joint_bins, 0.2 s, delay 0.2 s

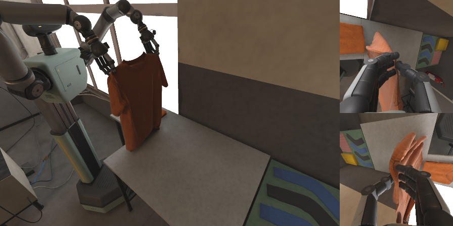R joints 160 20 -111 115 -73 36 28, 458 -77 623, 42 -7 -90, -80 44 -41, 3, tips 0 -10 144, 23 8 146, 0 11 147, -23 9 146. L joints 148 36 -121 94 -72 25 -59, 616 228 624, 46 -7 -88, 79 -43 45, 0, tips 0 6 143, 23 -3 144, 0 -11 147, -23 -5 145. Torso joints 877. Base. Camera 901 -808 924, -16 79 -59, 98 17 -4

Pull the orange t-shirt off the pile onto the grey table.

123 129 122 128 132 121 126 1 128 129 128 128 128 128 128 127 128 128 128 128 121 127 128 127 134 121 131 0 128 128 128 128 128 128 128 128 128 128 128 128 128 128 128 128
